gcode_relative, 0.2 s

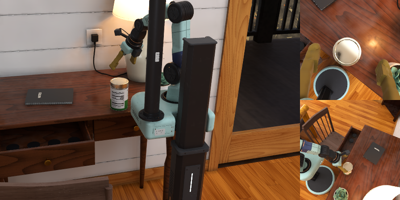R 336 136 349, 45 22 -87, 44 -90 0, 100. Camera -1291 583 991, 85 -30 -43, -31 -95 5

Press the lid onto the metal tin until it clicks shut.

G91 G1 X-3.8 Y-1.6 Z8.5 A-0.2 B0.5 C0.0 S100.0
